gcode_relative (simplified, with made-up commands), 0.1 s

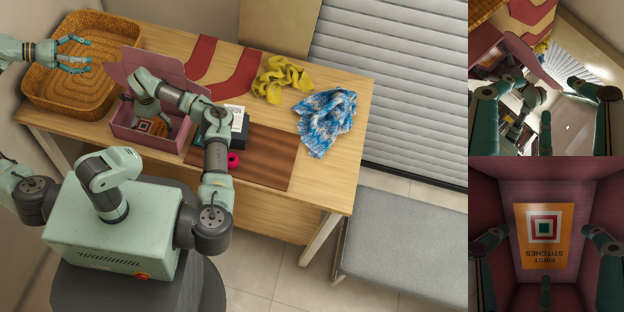R 513 102 842, 1 3 -100, 80 -60 -1, 126, tips 0 -71 146, 61 35 147, -61 35 147. L 571 294 1084, 32 -90 -28, 91 21 36, 77, tips 0 47 146, 40 -23 147, -40 -23 147. Base. Camera -284 -287 2128, 49 5 -87, 16 -99 4

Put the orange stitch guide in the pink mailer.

T1 G91 G1 X1.8 Y15.5 Z3.7 A3.1 B-0.4 C0.0 S126.4
T2 G91 G1 X0.0 Y0.0 Z0.0 A0.0 B0.0 C0.0 S77.2
